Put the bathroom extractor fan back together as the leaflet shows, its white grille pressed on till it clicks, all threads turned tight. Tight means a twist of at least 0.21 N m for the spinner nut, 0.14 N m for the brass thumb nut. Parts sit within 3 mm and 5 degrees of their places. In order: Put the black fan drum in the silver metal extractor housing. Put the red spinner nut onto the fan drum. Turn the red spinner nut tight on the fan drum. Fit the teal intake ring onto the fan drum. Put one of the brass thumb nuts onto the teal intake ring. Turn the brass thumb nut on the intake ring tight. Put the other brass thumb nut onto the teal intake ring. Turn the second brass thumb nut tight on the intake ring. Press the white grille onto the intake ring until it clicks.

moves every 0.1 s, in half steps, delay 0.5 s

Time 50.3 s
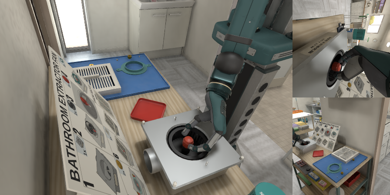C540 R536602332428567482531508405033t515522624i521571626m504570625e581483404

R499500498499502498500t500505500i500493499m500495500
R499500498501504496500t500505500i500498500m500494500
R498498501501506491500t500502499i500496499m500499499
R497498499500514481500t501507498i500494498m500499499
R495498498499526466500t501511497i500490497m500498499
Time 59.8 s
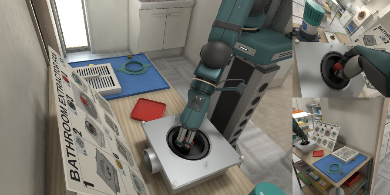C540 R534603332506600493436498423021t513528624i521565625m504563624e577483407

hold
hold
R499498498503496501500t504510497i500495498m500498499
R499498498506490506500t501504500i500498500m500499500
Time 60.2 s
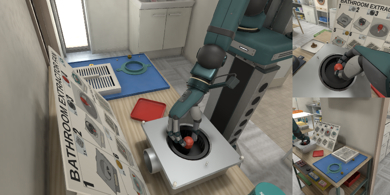C540 R534603333523584450404510472021t513528624i521565625m504564625e575483407

R500498494516476516500t500499500i500501500m500501500
R501496491527458524500t500497500i500503500m500504500
R502496489538438537500t500496499i500505500m500506500
R504498488544420548500
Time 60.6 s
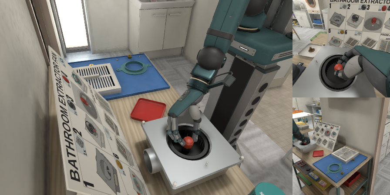C540 R534603333523580445403513478021t513527624i521564625m504564625e575483407

R509498490544412553500t500498500
R512498492540410554500t501500500i500501500m500502500
R513498494533410558500i500501500m500501501
R514502497525412565500
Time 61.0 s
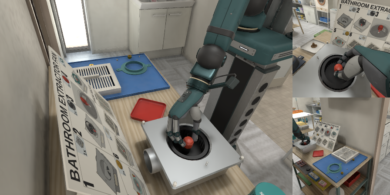C540 R534603332522589460408506462025t513525625i521565625m504565624e575483408

R513502502516414571500t501501500
R514502504511420575500
R511504507505436570500
R508504506502452561500
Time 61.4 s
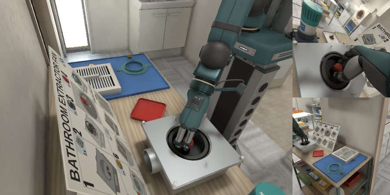C540 R534603332497600499449497414033t513522624i521570625m504570624e577483406

R505502502500474536500
R501500502500492513500
hold
hold
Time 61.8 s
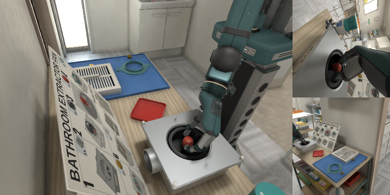C540 R535602331446584495512502401032t515523624i521570625m504570625e580482405

R500500500t500505500i500495500m500495500
R500500500499502498500t500509500
R500500500501504496500t500504500i500495500m500495500
R497500499501506491500t501498500i500495500m500495500
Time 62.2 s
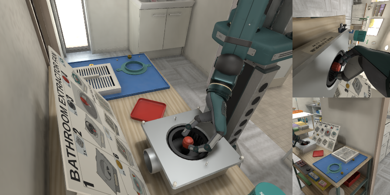C540 R536602332427566481533509406032t515523624i521570625m504570625e581484403

R497500497502514480500t501503499i500498499m500499499
R495498498499526466500t501509498i500495498m500499499
R490498497496546446500t501511498
R490498495495564432500t502506499i500497499
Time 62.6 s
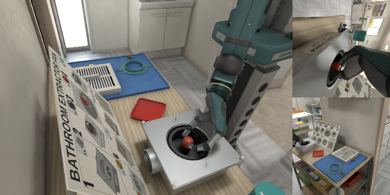C540 R536602332428566481532508406024t514527624i521567625m504566625e581484403

R488498496490576427500
R489498498482586430500t505507499i499496499
R488500502473590435500t504508498i499495499
R489500504465590442500t504510498i499494499m501499500
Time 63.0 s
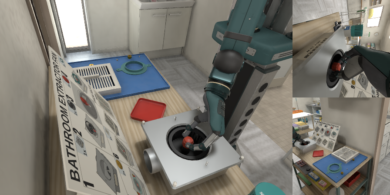C540 R535602332440580491518503402022t513528624i521565625m504563625e581483404

R492502507460590446500t504511497
R493502509454588448500t504512497i500493498m500498499
R495504510451582451500t505512497
R497504510452572459500
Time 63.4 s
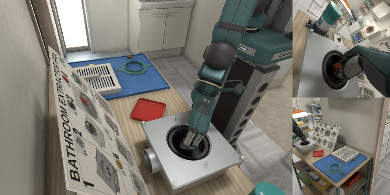C540 R534603332490599502459498409021t513528624i521565625m504563625e578483406

R498502505470542474500
R498500501489514491500
R499498498
hold
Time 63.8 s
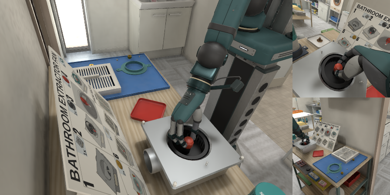C540 R534603332521592467411504455020t513528624i521565625m504563624e576483407

Rt504510498i499496499m500498500
R499498498501496504500t501503500i500499500m500499500
R501498496506490506500t500499500i500501500m500501500
R502498493518476515500t500497500i500503500m500504500
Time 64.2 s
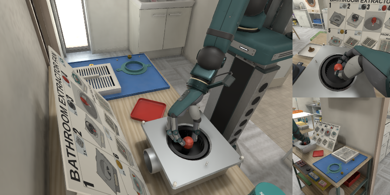C540 R534603333523580445403513478021t513528624i521564625m504563624e575483407

R501496491527458524500t500497499i500504500m500505500
R503496490538438537500
R506496487544420546500
R509498489544412553500t501499500i500501500m500501500
R510500492538410555500t502499501i500502500m500502501
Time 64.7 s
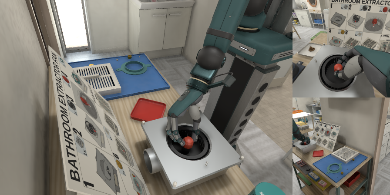C540 R534603333523582448404511475023t513526624i521565625m504563624e575483407

R511500494531410559500
R514500497527412565500
R515500501518416570500m500501500
R514502504511420575500
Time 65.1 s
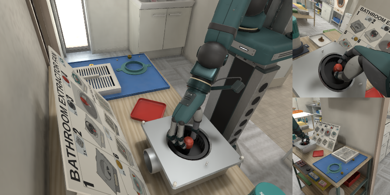C540 R534603332515597481422500437030t513523624i521569625m504568624e576483407

R511504507506434572500
R508504506502452561500
R505502502499474534500
R501502502500492513500
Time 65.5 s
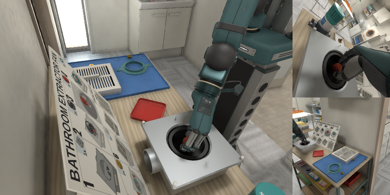C540 R535603332472596504481498402032t514522624i521570625m504570625e579483405

hold
hold
R500498500499502498500t501506500i500496500m500496500
hold
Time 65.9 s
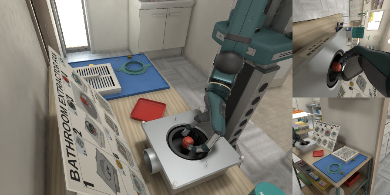C540 R535602332430570484529507405033t514522625i521570625m504571625e581483404

R500500500501502496500t500506500i500496500m500496500
R500500500501506491500t500500499i500496500m500496500
R497498499500514481500i500496500m500496500
R495498498499526466500t501500500i500501500m500496500
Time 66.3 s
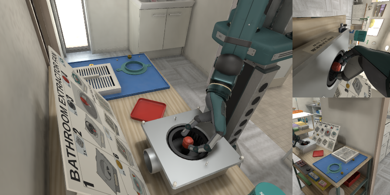C540 R535602332427566481533509406033t514522625i521570625m504571625e581484403

R490498495498546446500t501506499i500498499m500501500
R488496496495564432500t502512498i499495498m501500499
R488496496488576428500t502515497i499492498m501499499
R489498498480586431500t502511497i499493498m500499499
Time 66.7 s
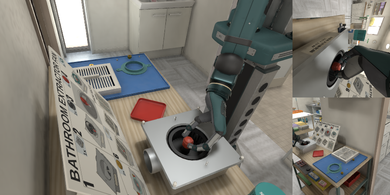C540 R536602332429569483531508405024t514527625i521566625m504566625e581483403

R487498500473590435500t503512497i500492498m500499500
R489500504467590442500
R490502508460590446500
R493502509454588448500m500498499
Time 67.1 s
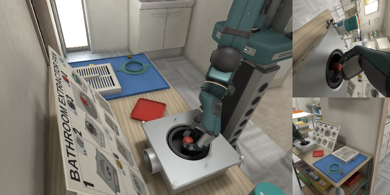C540 R535603332457590500499500400022t514527624i521566625m504564625e580482405

R493504511451582451500
R496504512454570459500
R498502507470542474500
R499500503
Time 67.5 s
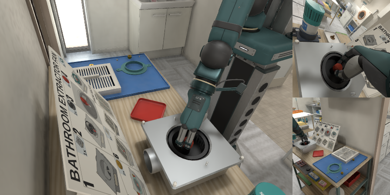C540 R534603332506600493436498423020t513528624i522565625m504563624e577483407

R498498501497502499500t505513497i499494498
hold
Rt504510498i499495499m500498500
R500498500503496501500t501504499i500499500m500499500
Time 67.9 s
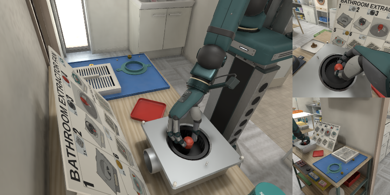C540 R534603332523584450404510472021t513528624i522564625m504564624e575483407

R499498498506490506500t499499500i500501500m500502500
R501498496518476515500t499497500i500503500m500504500
R502498493527460524500t500497500i500504500m500505500
R503498490538438537500
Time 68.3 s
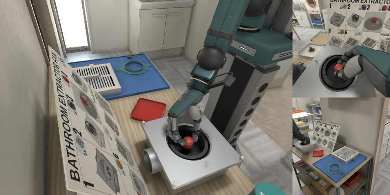C540 R534603332523580445403513478021t513527624i521564625m504564624e575483407

R504496488546420548500
R509496489544412553500t500499500i500501500
R510498492538410555500t501499500i500501500m500501501
R513500494533410558500i500502500
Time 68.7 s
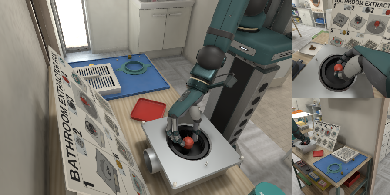C540 R534603332523585452405509470025t513525625i521566625m504566624e575483407

R514502497526412563500m500501501
R513502502516416571500t501500500m500501500
R514502504511420575500
R513502506506434572500
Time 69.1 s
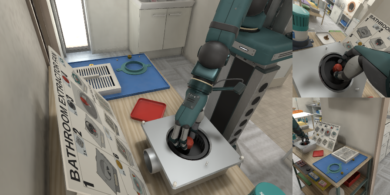C540 R534603332507599491434498425030t513523624i522569625m504569624e577483407

R508504506502452561500
R504504505499474534500
R501502502499492511500
hold
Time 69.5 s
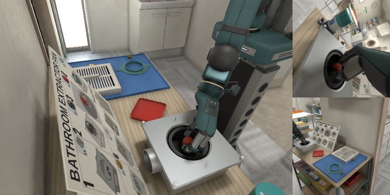C540 R535603331459591500497499400033t514523624i522571625m504570625e580482405

R500498500500500500500
Rt500506500i500495500m500496500
Ri500491500
R498500501499502498500t500505500i500496500m500496500
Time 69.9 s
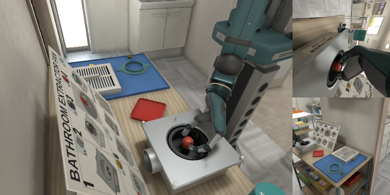C540 R536602332428566481532508406033t515523624i522571625m504571625e581484403

R498500501501504496500t501500500i499500500m500496500
R497500499501506491500t500499500m500496501
R497498497500514481500t500501500i500499500m500498501
R495498498499524466500t501506498i500496499m500500499
R492498496498544446500t501509498i500494499
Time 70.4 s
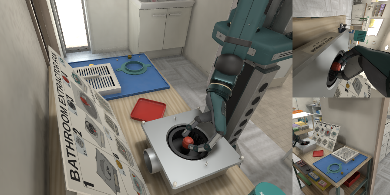C540 R536602332427566481532509406026t515526625i522566625m504568625e581484403

R490498495495564432500t501507499i500496499
R488496496488576428500i500496499
R487498498482586430500t503507499i500495499m500499500
R488500502473590435500t504509498
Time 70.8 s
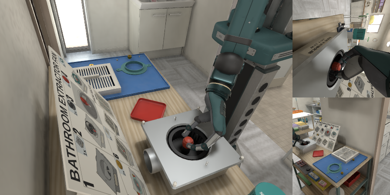C540 R535602332432572485527506404024t515526625i521567626m504564626e581483404

R489500504467590442500t504510498i499494499
R492502507460590446500t504511497i499493498m500499500
R493502509454588448500t505512497i499492498m500498500
R495502510451582451500t505513496i500491497m500498499
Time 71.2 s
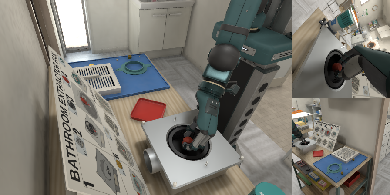C540 R535603332470595503484498401022t513528624i521565625m504564624e579482405

R497504510452572459500
R498502505470542474500
R498498501489514491500t506514497i499493498
hold
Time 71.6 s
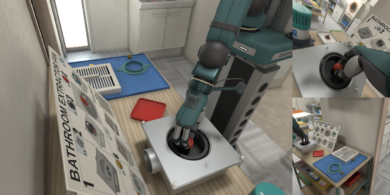C540 R534603332514598484424500435020t513528624i521565626m504563624e576483407

R499498498
Rt505511498i499495499
R499498498501496504500t501504499i500498499m500499500
R501498496506490506500t500499500i500501500m500501500
